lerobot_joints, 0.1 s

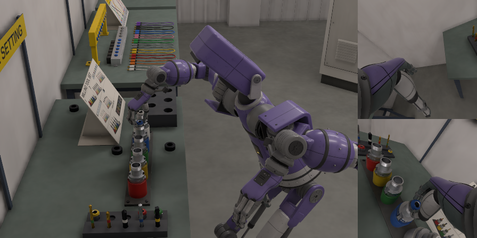R joints 146 114 -110 124 82 -62 4, 372 -431 162, 0 1 -100, 99 14 0, 26, tips 14 24 124, 24 65 125, 6 65 125, -10 43 55. L joints 103 118 -47 128 98 -73 27, 335 429 322, 0 0 -100, -99 -17 0, 96, tips 15 12 123, 21 -106 124, 4 -106 125, -13 -107 122. Torso joints 385. Base. Camera 923 1281 1217, -34 -79 -50, -91 40 -1
{"right_j1.pos": 146.0, "right_j2.pos": 114.4, "right_j3.pos": -109.8, "right_j4.pos": 124.1, "right_j5.pos": 82.0, "right_j6.pos": -62.4, "right_j7.pos": 3.7, "right_grip.pos": 27, "right_thumb_x.pos": 14.5, "right_thumb_y.pos": 24.0, "right_thumb_z.pos": 124.3, "right_index_x.pos": 23.6, "right_index_y.pos": 65.2, "right_index_z.pos": 125.4, "right_middle_x.pos": 6.3, "right_middle_y.pos": 64.6, "right_middle_z.pos": 124.9, "right_ring_x.pos": -10.0, "right_ring_y.pos": 42.9, "right_ring_z.pos": 55.4, "left_j1.pos": 102.8, "left_j2.pos": 117.6, "left_j3.pos": -46.7, "left_j4.pos": 127.7, "left_j5.pos": 97.9, "left_j6.pos": -73.1, "left_j7.pos": 26.5, "left_grip.pos": 100, "left_thumb_x.pos": 15.1, "left_thumb_y.pos": 12.0, "left_thumb_z.pos": 123.1, "left_index_x.pos": 21.1, "left_index_y.pos": -105.7, "left_index_z.pos": 124.2, "left_middle_x.pos": 4.0, "left_middle_y.pos": -106.2, "left_middle_z.pos": 125.3, "left_ring_x.pos": -12.5, "left_ring_y.pos": -106.9, "left_ring_z.pos": 121.5, "t1.pos": 385.1, "forward.pos": 0.0, "left.pos": 0.0, "turn_left.pos": 0.0}

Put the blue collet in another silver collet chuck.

{"right_j1.pos": 146.0, "right_j2.pos": 114.3, "right_j3.pos": -109.7, "right_j4.pos": 124.0, "right_j5.pos": 82.1, "right_j6.pos": -62.5, "right_j7.pos": 3.8, "right_grip.pos": 28, "right_thumb_x.pos": 14.6, "right_thumb_y.pos": 23.7, "right_thumb_z.pos": 124.1, "right_index_x.pos": 23.6, "right_index_y.pos": 66.7, "right_index_z.pos": 125.4, "right_middle_x.pos": 6.3, "right_middle_y.pos": 66.1, "right_middle_z.pos": 124.9, "right_ring_x.pos": -9.9, "right_ring_y.pos": 42.8, "right_ring_z.pos": 55.5, "left_j1.pos": 102.8, "left_j2.pos": 117.6, "left_j3.pos": -46.7, "left_j4.pos": 127.7, "left_j5.pos": 97.9, "left_j6.pos": -73.1, "left_j7.pos": 26.5, "left_grip.pos": 100, "left_thumb_x.pos": 15.1, "left_thumb_y.pos": 12.0, "left_thumb_z.pos": 123.1, "left_index_x.pos": 21.1, "left_index_y.pos": -105.6, "left_index_z.pos": 124.2, "left_middle_x.pos": 4.0, "left_middle_y.pos": -106.2, "left_middle_z.pos": 125.3, "left_ring_x.pos": -12.5, "left_ring_y.pos": -106.9, "left_ring_z.pos": 121.5, "t1.pos": 385.1, "forward.pos": 0.0, "left.pos": 0.0, "turn_left.pos": 0.0}
